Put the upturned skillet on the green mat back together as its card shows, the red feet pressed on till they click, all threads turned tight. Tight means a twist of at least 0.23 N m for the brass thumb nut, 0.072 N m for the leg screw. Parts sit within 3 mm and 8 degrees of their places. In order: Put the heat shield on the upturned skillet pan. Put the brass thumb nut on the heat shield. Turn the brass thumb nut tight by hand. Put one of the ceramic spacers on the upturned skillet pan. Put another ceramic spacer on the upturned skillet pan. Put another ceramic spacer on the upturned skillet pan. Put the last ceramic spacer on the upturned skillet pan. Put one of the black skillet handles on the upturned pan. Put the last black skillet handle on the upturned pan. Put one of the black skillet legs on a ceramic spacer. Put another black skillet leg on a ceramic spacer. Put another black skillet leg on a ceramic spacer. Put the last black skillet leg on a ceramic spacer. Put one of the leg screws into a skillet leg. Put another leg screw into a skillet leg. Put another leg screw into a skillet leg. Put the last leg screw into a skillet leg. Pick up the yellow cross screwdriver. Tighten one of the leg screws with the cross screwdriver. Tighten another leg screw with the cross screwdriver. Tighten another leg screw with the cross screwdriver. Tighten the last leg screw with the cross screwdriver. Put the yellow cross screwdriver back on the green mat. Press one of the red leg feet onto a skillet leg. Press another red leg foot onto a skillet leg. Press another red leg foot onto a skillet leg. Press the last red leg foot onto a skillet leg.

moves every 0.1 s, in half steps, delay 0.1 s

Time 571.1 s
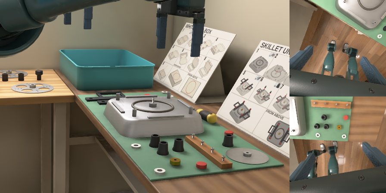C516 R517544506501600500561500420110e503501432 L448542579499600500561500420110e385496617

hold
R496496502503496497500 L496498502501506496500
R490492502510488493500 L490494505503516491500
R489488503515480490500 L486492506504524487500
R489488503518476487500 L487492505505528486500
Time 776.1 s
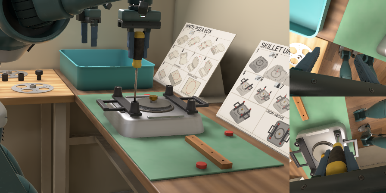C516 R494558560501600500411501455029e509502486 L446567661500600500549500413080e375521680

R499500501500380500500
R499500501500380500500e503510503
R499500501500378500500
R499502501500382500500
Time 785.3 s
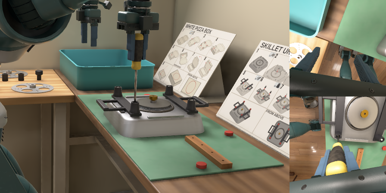C516 R493559561501600500580500560029e506493487 L446566661500600500549500413080e375521680

hold
R500504500501496501500
R500498500500488500500
R499478501500488500500
R497458506500484500500
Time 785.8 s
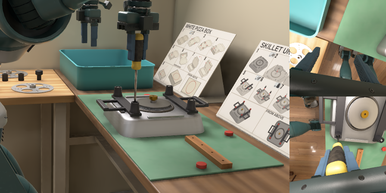C516 R493559560501600500578500563029e506493487 L446567661500600500549500413080e375521680

R494456519500448500500
R491468530500406500500
R490484531500388500500e507504534
R490490529500384500500e508508532
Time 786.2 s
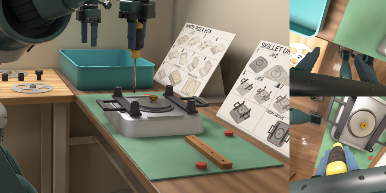C516 R492551564501600500549500587029e506492490 L446566661500600500549500413080e375521680

R491494527500384500500e510512531
R491496527500384500500e509514528
R491498527500384500500e508516529
R490498526500386500500e507516531
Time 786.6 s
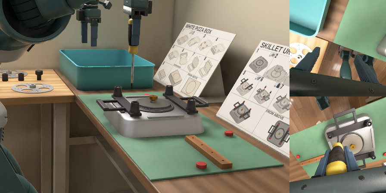C516 R490549570501600500465501594029e508494497 L446566661500600500549500413080e375521680

R491498527501386501500e505516530
R490498526500384500500e505516530
R490500526500384500500e505518532
R491498527500384500500e504516531
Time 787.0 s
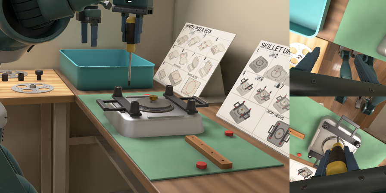C516 R488549576501600500406501534029e510498504 L446567661500600500549500413080e375521680

R491500527500384500500e502516530
R491500527500384500500e502518530
R490500526500384500500e502518530
R490500526500384500500e501516528
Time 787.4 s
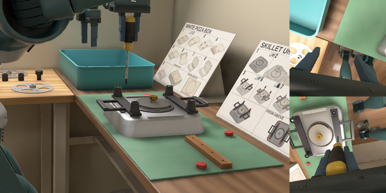C516 R486549582501600500413501451029e510501511 L446567661500600500549500413080e375521680

R491502527500384500500e500518530
R491502527500384500500e498518531
R490500526500384500500e497514530
R490500526500384500500e495514531
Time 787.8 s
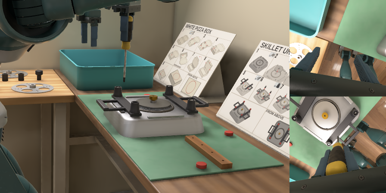C516 R484549588501600500481500402029e510505517 L446567661500600500549500413080e375521680

R491502527500384500500e495512528
R491502527500384500500
R492502526500384500500
R491502527500384500500
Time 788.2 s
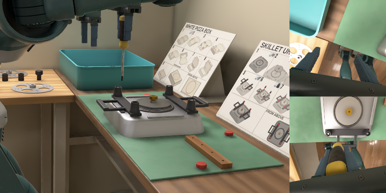C516 R482549593500600500563500422029e509508524 L446566661500600500549500413080e375521680

R488506530500384500500
R487508534500390500500
R488514530500424500500
R491518524501458499500
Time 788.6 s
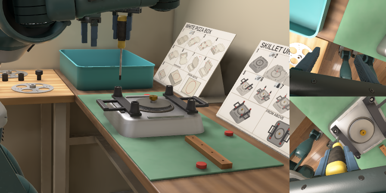C516 R479551600500600500600500495029e507511531 L446567661500600500549500413080e375521680

R496512513501484499500
R499504504500496500500
hold
hold
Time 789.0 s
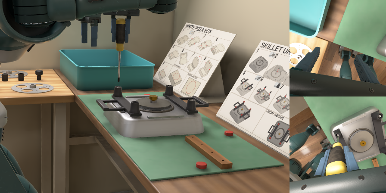C516 R478553603500600500599500514029e506513534 L446567661500600500549500413080e375521680

R499514499
R499528499500498500500
R500528500
R501518501500508500500
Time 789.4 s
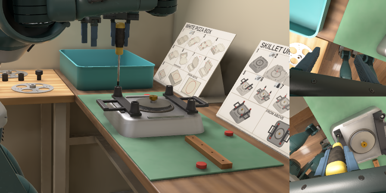C516 R478557603500600500599500514029e507514534 L446567661500600500549500413080e375521680

R501508499500550500500
R500506500500592500500
R501508501500614500500
R501508501499618501500
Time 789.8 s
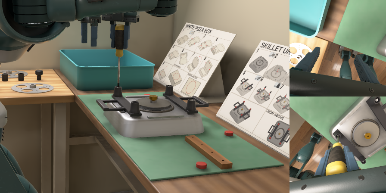C516 R478558603501600500595499470029e507515534 L446566661500600500549500413080e375521680

R501508499501618501500
R501508499501618501500e500488497
R500508500501620501500e500488497
R500506500499620501500
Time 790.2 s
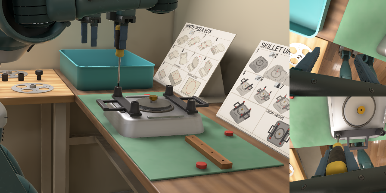C516 R479558603501600500538500408029e507513533 L446567661500600500549500413080e375521680

R500506500501620501500
R500506500501620501500
R500506500501618501500
R500506500501618501500
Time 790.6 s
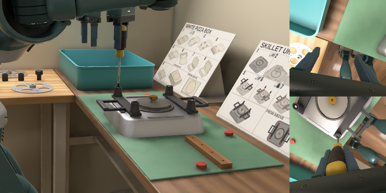C516 R479558603501600500453501412029e507511533 L446566661500600500549500413080e375521680

R500506500501618501500
R500506500501620501500
R499506499501618501500
R497506500500618500500
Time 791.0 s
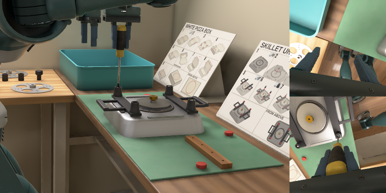C516 R479558603500600500402500479029e506509533 L446566661500600500549500413080e375521680

R497506500500618500500
R499506501500618500500e497482497
R499506501501618501500
R499506501500620500500
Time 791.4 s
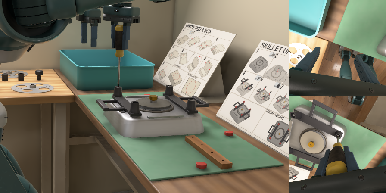C516 R479558603501600500421500561029e506506532 L446567661500600500549500413080e375521680

R499506501500620500500
R499504501500618500500
R499504501500618500500
R499504501500618500500
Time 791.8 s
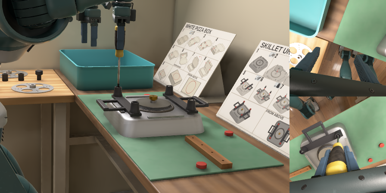C516 R478558603500600500497500600029e505503532 L446566661500600500549500413080e375521680

R499504501500618500500
R499504501500610500500
R500496500500570500500
R500490500500520500500
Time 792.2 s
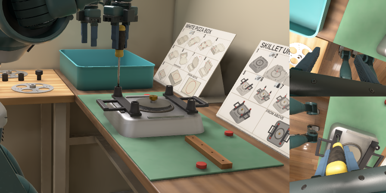C516 R478558603501600500570500571029e504499532 L446566661500600500549500413080e375521680

R500490500500456500500
R499496499500406500500
R501500499500386500500
R501500499500380500500
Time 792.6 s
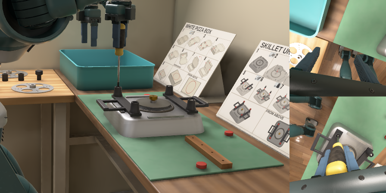C516 R478557603501600500535500594029e504500532 L446566661500600500549500413080e375521680

R501500499500382500500
R500500500500380500500
R500500500500380500500
R501500501500380500500
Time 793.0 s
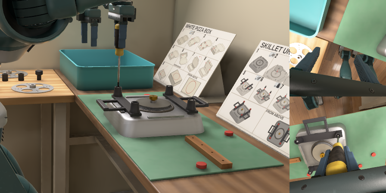C516 R478557603501600500449501586029e505504532 L446566661500600500549500413080e375521680

R501500499500382500500
R501500501500380500500
R501500501500380500500
R500500500500380500500e501510501
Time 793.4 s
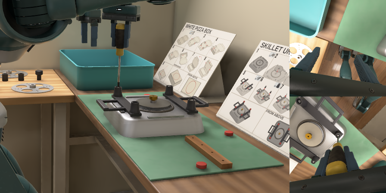C516 R479557603501600500401501515029e506507532 L446566661500600500549500413080e375521680

R500500500501380501500
R501500501500380500500
R500500503500380500500
R499498501500380500500
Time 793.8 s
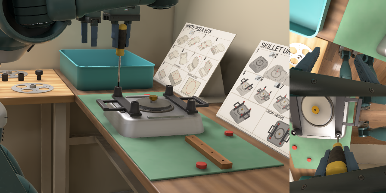C516 R479557603501600500426501432029e507510533 L447567661500600500549500413080e375521680

R500500500500380500500
R500502500500380500500
R499502501500380500500
R499500501500380500500
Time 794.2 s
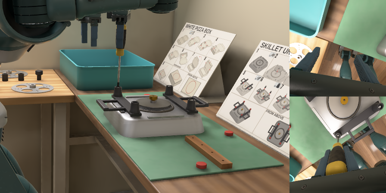C516 R479557603500600501506501400029e507512533 L446567661500600500549500413080e375521680

R499500501500380500500
R499502499500388500500
R499506499499428499500
R500510500499482499500
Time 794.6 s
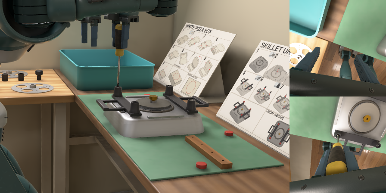C516 R478557603500600500578500437029e507515534 L446567661500600500549500413080e375521680

R500508500500544500500
R500508500501584501500
R500506500501566501500
R500506500499528501500e501494496
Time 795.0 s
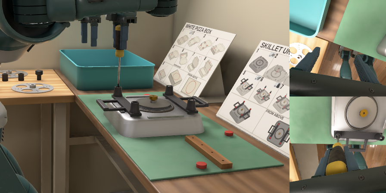C516 R479558603501600501553500415029e507515534 L446566661500600500549500413080e375521680

hold
hold
R500506500500546500500
R500506500500592500500
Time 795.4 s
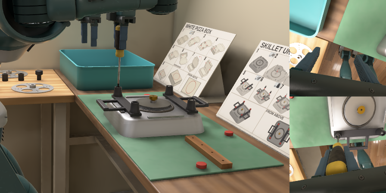C516 R479558603501600500545500411029e507513534 L446567661500600500549500413080e375521680

R500506500501610501500
R500506500501610501500
R500506500501612501500
R500506500501612501500
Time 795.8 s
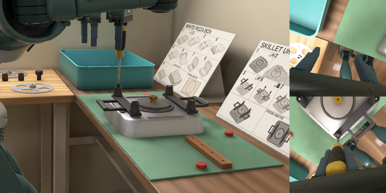C516 R479558603501600500468501405029e507512533 L446566661500600500549500413080e375521680

R500506500501612501500
R500506500501610501500
R500506500501610501500
R500506500500612500500
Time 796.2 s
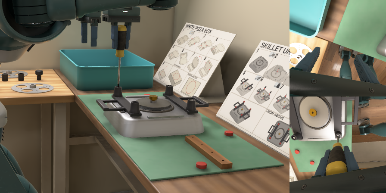C516 R479558603501600500409501458029e507511533 L446566661500600500549500413080e375521680

R497506500500612500500
R497506500500612500500
R499506499500610500500e498484496
R500506500501612501500
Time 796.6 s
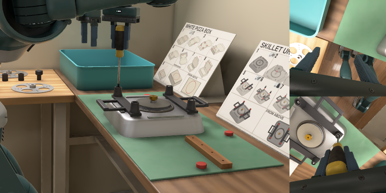C516 R479558603501600500407501538029e506509533 L446566661500600500549500413080e375521680

R499506501500612500500
R499504501500612500500
R499504501500610500500
R499506501500612500500
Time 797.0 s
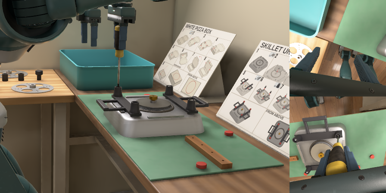C516 R478558603500600500464500593029e506505532 L446566661500600500549500413080e375521680

R499504501500612500500
R499504501500610500500
R499504501500612500500
R499504501500604500500
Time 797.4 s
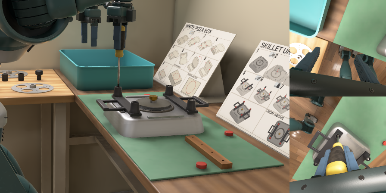C516 R478558603500600500543500590029e505502532 L446566661500600500549500413080e375521680

R500496500500566500500
R500490500501516501500
R500490500500456500500
R499496499500408500500
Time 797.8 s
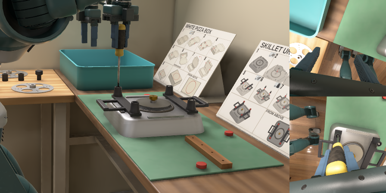C516 R478557603500600500570500572029e504500532 L446567661500600500549500413080e375521680

R500502500500384500500
R501500499500380500500
R501500499500380500500
R501500499501380499500
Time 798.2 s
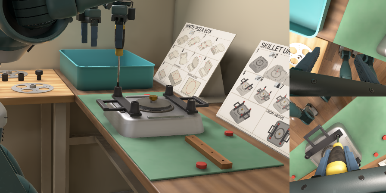C516 R478557603500600500492500600029e505504532 L447566661500600500549500413080e375521680

R501500499500382500500
R503500500500380500500
R501500501500380500500
R500500500500380500500
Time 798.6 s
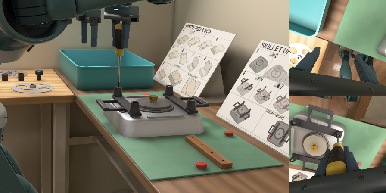C516 R479557603501600500418500557029e506507532 L446566661500600500549500413080e375521680

R500498500500380500500
R501500501500380500500
R500500503500380500500
R500500503500380500500
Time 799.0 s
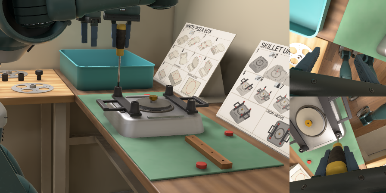C516 R479557603501600500404501472029e507510533 L446567661500600500549500413080e375521680

R500500500500380500500
R500500500500380500500
R499500501500378500500
R499500501500378500500
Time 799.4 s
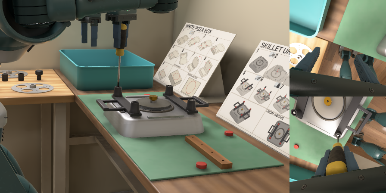C516 R479557603501600501462501408029e507512533 L446567661500600500549500413080e375521680

R499502501500380500500
R500502500500380500500
R500500500500380500500
R500502500500390500500
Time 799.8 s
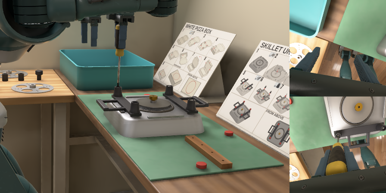C516 R479557603500600501548500413029e507515534 L446567661500600500549500413080e375521680

R500506500499430499500
R500510500499482499500
R500508500500544500500e501492496
R500508500500586500500e501492496
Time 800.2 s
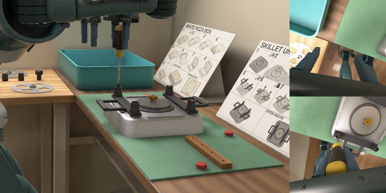C516 R479558603501600500576500436029e507516534 L446566661500600500549500413080e375521680

R500506500500568500500
hold
hold
hold
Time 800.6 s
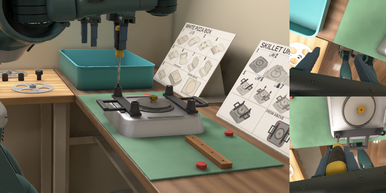C516 R479558603501600500548500412029e507514534 L446567661500600500549500413080e375521680

R500506500501546501500
R500506500501592501500
R500506500501610501500
R500506500500610500500
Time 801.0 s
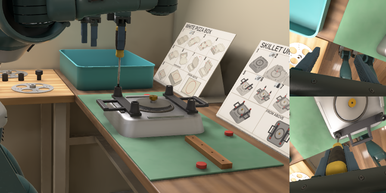C516 R479558603501600500507500400029e507514534 L446567661500600500549500413080e375521680

R500506500501610501500
R500506500501612501500
R500506500501612501500
R500506500501610501500
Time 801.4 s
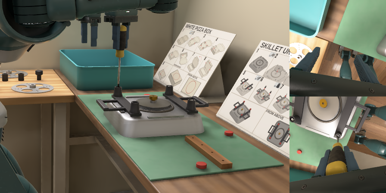C516 R479558603501600500432501426029e507513533 L446566661500600500549500413080e375521680

R500506500501610501500
R500506500500612500500
R499506501500612500500
R497506500500612500500
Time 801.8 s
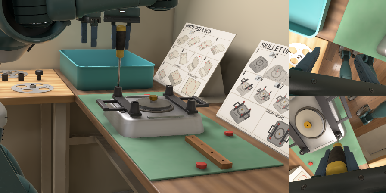C516 R479558603501600500400501498029e507511533 L446566661500600500549500413080e375521680

R499506499501612499500
R500506500503612500500e500486494
R500506500501610501500
R499506501500610500500
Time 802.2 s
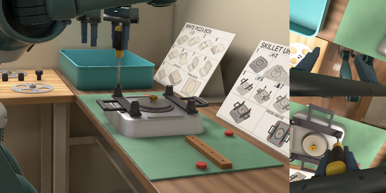C516 R479558602500600500430500571029e506509532 L446567661500600500549500413080e375521680

R499504501500612500500
R499504501500612500500
R499504501500612500500
R499504501500610500500
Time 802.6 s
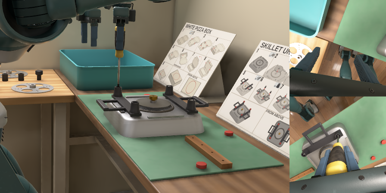C516 R478558603500600500504500600029e506506532 L446566661500600500549500413080e375521680

R499504501500612500500
R499504501500604500500
R499496501500566500500
R500490500500518500500
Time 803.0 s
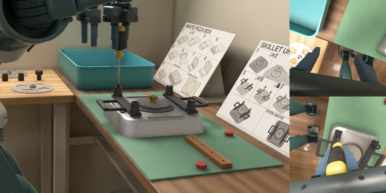C516 R478558603501600500571500571029e505503532 L446566661500600500549500413080e375521680

R500490500500456500500
R500496500500406500500
R501502499500384500500
R501500499500382500500
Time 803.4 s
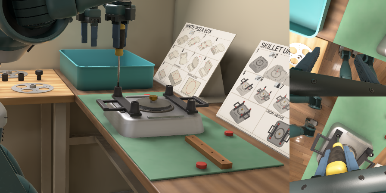C516 R478557603501600500536500593029e505504532 L446566661500600500549500413080e375521680

R501500499500380500500
R501500499500382500500
R500500500500380500500
R500500500500380500500
